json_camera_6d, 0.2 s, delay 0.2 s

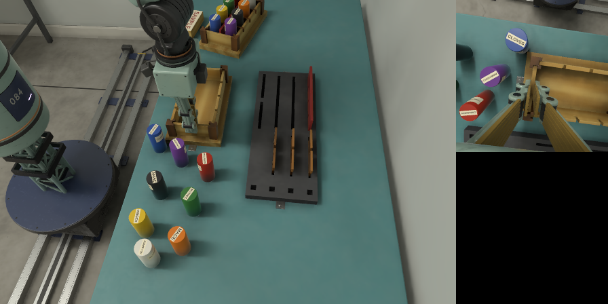R -101 -76 951, 5 58 82, 13 -81 57, 5. Camera 775, -5 -57 -82
{"arm": {"position": [-0.101, -0.076, 0.951], "rotation": [-0.991, -0.073, 0.114, 0.125, -0.814, 0.567], "gripper": 0.005}}

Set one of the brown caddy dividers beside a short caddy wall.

{"arm": {"position": [-0.100, -0.075, 0.953], "rotation": [-0.990, -0.073, 0.117, 0.127, -0.814, 0.567], "gripper": 0.025}}
